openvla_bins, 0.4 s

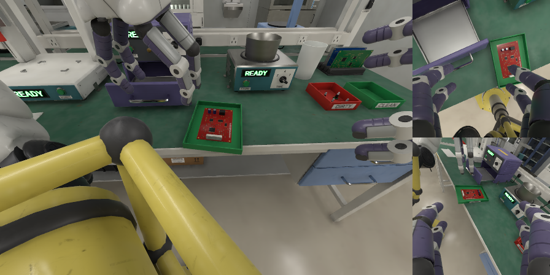R 296 -88 273, -67 -2 74, 45 -80 39, 202, tips 29 -117 235, 29 116 235, -29 116 235, -29 -116 235. L -119 -139 405, 13 53 84, 93 24 -29, 149, tips 29 87 235, 29 -87 235, -29 -87 235, -29 87 235. Camera 1125, 0 -71 -70

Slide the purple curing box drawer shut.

128 128 128 128 128 128 255 128 128 128 128 128 128 128 128 128 128 128 128 96 121 136 118 86 94 189 128 128 128 128 128 128 128 128 128 128 128 128
